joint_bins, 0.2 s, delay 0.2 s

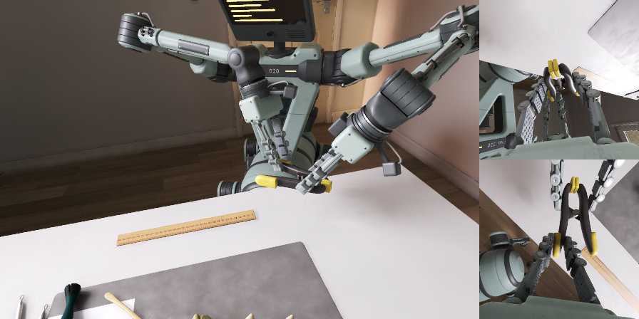R joints 120 22 -104 103 -70 58 -164, 515 88 107, 20 37 -91, 89 -46 0, 21. L joints -55 136 53 83 151 -75 97, 569 160 107, -15 -55 -82, 97 -26 1, 55. Torso joints 185. Camera 1100 192 476, -81 -28 -52, -29 95 -7

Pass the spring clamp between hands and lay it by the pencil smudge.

128 129 129 128 129 129 127 96 128 128 128 128 128 128 128 93 128
